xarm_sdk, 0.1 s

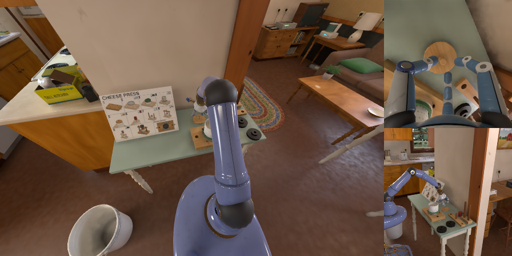R 670 -19 76, 36 -2 -93, 43 -88 18, 35, tips 0 -30 146, 20 11 145, -19 11 145. Base. Camera 16 139 717, 63 -10 -77, -16 -99 0
arm.set_servo_cartesian([670.3, -19.5, 76.1, 168.9, -17.8, 29.3])
arm.set_gripper_position(207)
arm.move_thumb(0.0, -30.4, 145.7)
arm.move_index(20.2, 11.4, 145.3)
arm.move_middle(-19.4, 11.2, 145.2)
base.move(0.0, 0.0, 0.0)

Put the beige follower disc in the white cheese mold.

arm.set_servo_cartesian([669.9, -19.5, 76.4, 168.9, -18.0, 29.3])
arm.set_gripper_position(210)
arm.move_thumb(0.0, -27.4, 146.7)
arm.move_index(21.7, 12.2, 146.5)
arm.move_middle(-21.6, 13.1, 146.4)
